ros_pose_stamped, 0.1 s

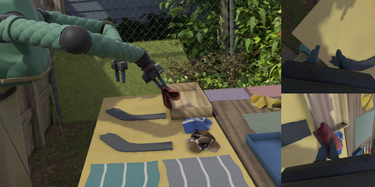R 820 -176 171, 54 0 -84, 84 0 54, 11. L 561 170 142, 0 1 -100, 64 -77 -1, 50. Base. Camera 821 -2072 679, -6 96 -27, 100 4 -8
right_pose: {position: {x: 0.8204, y: -0.1761, z: 0.1710}, orientation: {x: 0.678, y: 0.678, z: 0.201, w: 0.200}}
right_gripper: {position: 0.0114}
left_pose: {position: {x: 0.5605, y: 0.1696, z: 0.1418}, orientation: {x: -0.940, y: -0.342, z: 0.001, w: 0.005}}
left_gripper: {position: 0.0501}
base: {forward: 0.0000, left: 0.0000, turn_left: 0.000}

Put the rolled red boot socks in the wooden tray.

right_pose: {position: {x: 0.8584, y: -0.1576, z: 0.1714}, orientation: {x: 0.674, y: 0.681, z: 0.204, w: 0.203}}
right_gripper: {position: 0.0001}
left_pose: {position: {x: 0.5605, y: 0.1697, z: 0.1417}, orientation: {x: -0.940, y: -0.342, z: 0.001, w: 0.005}}
